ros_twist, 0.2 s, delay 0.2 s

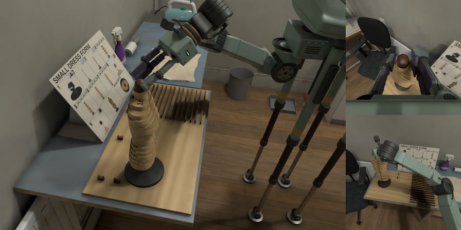R 748 499 388, 68 49 -55, 58 -81 0, 38. Base. Camera 643 1059 756, 3 -76 -65, -100 -8 4

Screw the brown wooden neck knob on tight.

twist: {linear: {x: 0.010, y: -0.006, z: 0.003}, angular: {x: 0.00, y: 0.00, z: 1.46}}
gripper: {position: 0.038}
cmd_vel: {linear: {x: 0.000, y: 0.000}, angular: {z: 0.00}}
